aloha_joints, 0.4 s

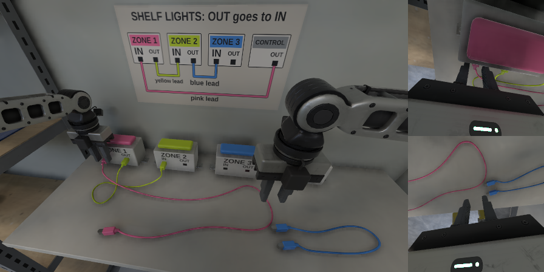R joints 95 52 -88 129 97 -91 83, 331 -163 141, 0 2 -100, -10 -99 -2, 28. L joints 94 39 -110 60 103 -76 8, 564 320 53, -1 -1 -100, -19 -98 2, 28. Torso joints 362. Base. Head -3 36. Camera 128 -4 451, 81 -4 -59, -5 -100 0
[1.643, 0.682, -1.929, 1.047, 1.796, -1.333, 0.135, 0.26, 1.664, 0.905, -1.541, 2.252, 1.685, -1.592, 1.448, 0.26, 0.362, 0.000, 0.000, 0.000, -0.054, 0.629]

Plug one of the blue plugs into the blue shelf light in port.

[1.835, 0.905, -1.984, 1.509, 1.765, -1.380, 0.358, 0.25, 1.529, 1.042, -1.534, 2.194, 1.690, -1.479, 0.650, 0.26, 0.362, 0.000, 0.000, 0.000, -0.053, 0.629]
